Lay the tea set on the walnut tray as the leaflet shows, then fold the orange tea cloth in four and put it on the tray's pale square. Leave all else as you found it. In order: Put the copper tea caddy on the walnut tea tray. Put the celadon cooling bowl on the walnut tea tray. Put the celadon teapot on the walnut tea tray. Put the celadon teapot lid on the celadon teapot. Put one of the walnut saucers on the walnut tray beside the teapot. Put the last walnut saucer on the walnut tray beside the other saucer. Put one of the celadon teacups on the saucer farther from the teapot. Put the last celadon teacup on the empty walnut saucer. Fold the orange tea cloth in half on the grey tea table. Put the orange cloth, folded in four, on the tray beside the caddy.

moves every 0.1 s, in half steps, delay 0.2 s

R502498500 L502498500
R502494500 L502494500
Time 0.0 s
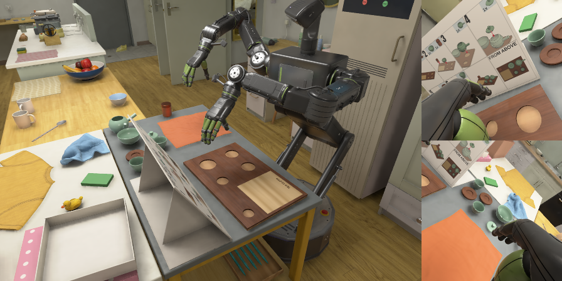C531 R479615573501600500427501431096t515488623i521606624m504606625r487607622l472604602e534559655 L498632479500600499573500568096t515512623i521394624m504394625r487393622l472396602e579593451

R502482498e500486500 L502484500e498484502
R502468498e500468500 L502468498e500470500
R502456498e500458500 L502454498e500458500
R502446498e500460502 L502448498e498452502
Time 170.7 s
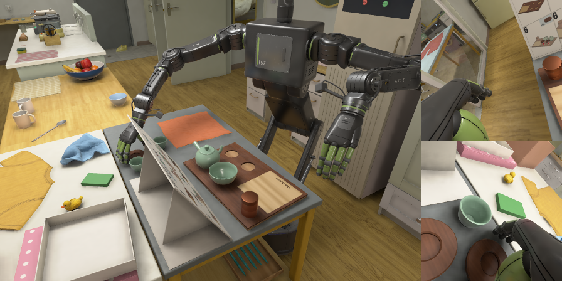C531 R413667498501600500446500416096t516485621i521608623m504609624r487609621l471607600e450592586 L575617410500600500562500578096t515512623i521396625m504394626r488393622l472396602e659574464

Ri500490501m500487500r500488500l500490505
Rt500504501i500488500m500488500r500488500l500489503
Ri500488500m500488500r500488500l500495502
Rt500512500i500490500m500495500r500495500l500495501
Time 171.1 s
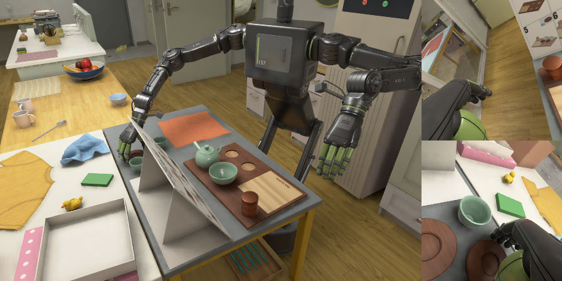C531 R413667498501600500446500416087t515494624i521597626m504596625r488596622l473595607e450592586 L575617410500600500562500578096t515512623i521396625m504394626r488393622l472396602e659574464

Rt500502500i499500500m499500500r500496500
Rt500507501i499500500
Rt500509502i500496500m500497500
hold
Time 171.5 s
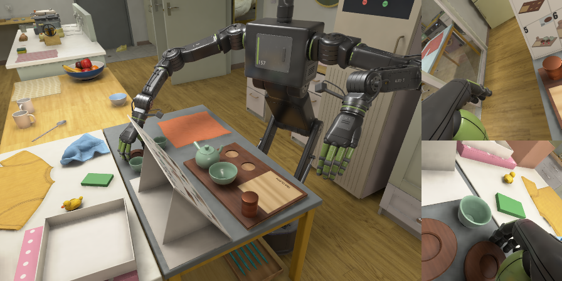C531 R413667498501600500446500416080t515495624i521589625m504590625r488586622l473586610e450592586 L575617410500600500562500578096t515512623i521396625m504394626r488393622l472396602e659574464

Rt500510501i500494500m501495499r500499500l500499500
R500498502
Rt500509501m500496500
hold
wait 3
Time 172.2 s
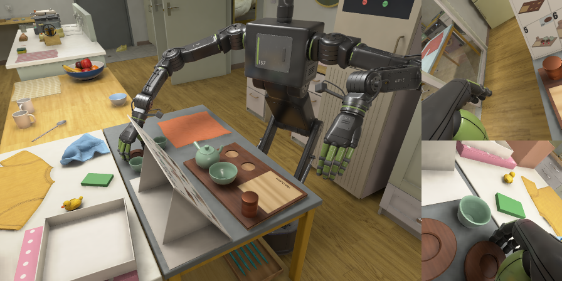C531 R413666498501600500446500416078t515496625i521589625m504590625r487584622l473585609e450592586 L575617410500600500562500578096t515512623i521396625m504394626r488393622l472396602e659574464

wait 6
Rt499510502
hold
hold
R502478502
R508456503500498500500
R523434506500490502500
R545424508498482500500
R571432512498474500500
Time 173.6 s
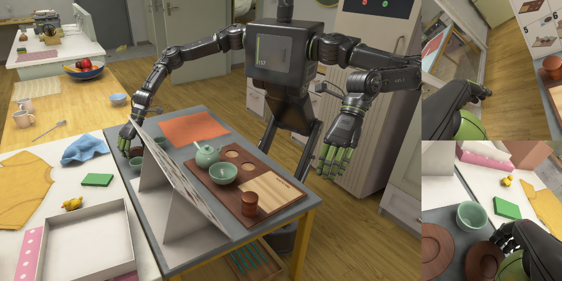C531 R414661498500600500448500415078t515496625i521589625m504590625r487584622l473585609e449590588 L575617409500600500562500578096t515512623i521396625m504394626r488393622l472396602e659574464

R591448513500468500500
R601466515500464500500
R605474514500462498500e498484524
R608482510500464498500
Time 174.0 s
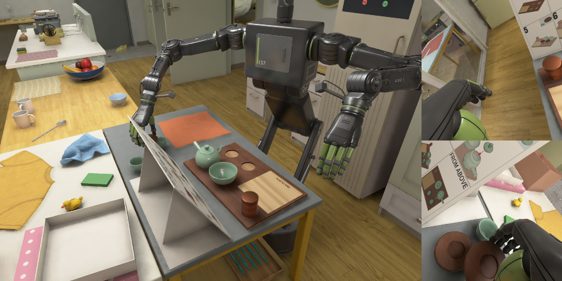C531 R433647500500600499470499405078t515496625i521589625m504590625r487584622l473585609e447584599 L575617410500600500562500578096t515512623i521396625m504394626r488393622l472396602e659574464

R610482506500466498500
R611484504500470498500
R608482500500472500500
R610482498500474500500
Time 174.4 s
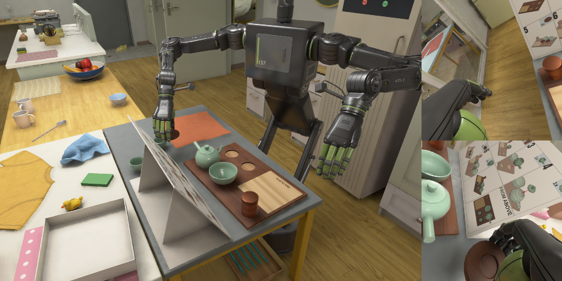C531 R456643502501600499494499400078t515496625i521589625m504590625r487584622l473585609e447582601 L575617410500600500562500578096t515512623i521396625m504394626r488393622l472396602e658574464

R610482494500476498500e499500467
R609482492500480498500e499496459
R609482490500480500500
R607484492500480500500
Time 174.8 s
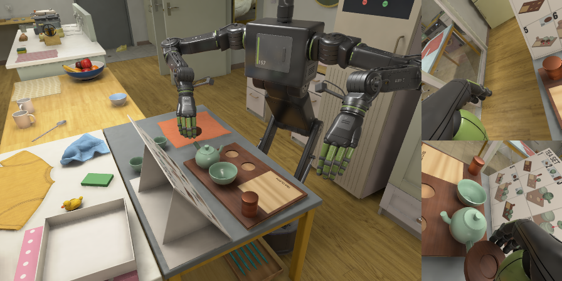C531 R480640500501600499512499401078t515496625i521589625m504590625r487584622l473585609e447582595 L575617409500600500562500578096t515512623i521396625m504394626r488393622l472396602e658574464

R607488490498482498500
R607502490498482498500
R599520490500482498500t500509501
R576548495500488500500
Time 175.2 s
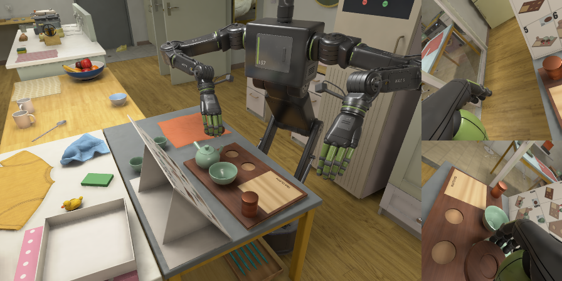C531 R500638498501600499524499403078t515496625i521589625m504590625r487584622l473585609e448584585 L575617409500600500562500578096t515512623i521396625m504394626r488393622l472396602e658574464

R549566498500492500500
R524560502
R506542501e507520497
R500522502
